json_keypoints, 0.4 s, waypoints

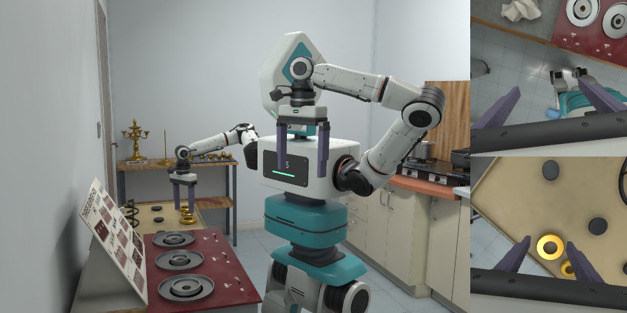R 150 -620 80, 0 1 -100, 21 -98 -1, 78. L 286 200 415, 0 1 -100, 0 -100 -1, 128. Base. Camera 1086 923 638, -61 -77 -18, -78 62 -1
{"right": {"points": [150.2, -621.2, 199.8, 139.9, -572.5, 80.1, 160.7, -668.5, 79.6]}, "left": {"points": [285.9, 199.4, 535.3, 286.3, 126.1, 414.8, 286.1, 274.1, 415.8]}, "base": [0.0, 0.0, 0.000]}

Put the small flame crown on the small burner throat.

{"right": {"points": [77.7, -714.5, 182.0, 67.3, -666.7, 61.9, 87.9, -762.7, 62.1]}, "left": {"points": [285.9, 199.2, 535.3, 286.3, 126.0, 414.8, 286.2, 274.0, 415.9]}}
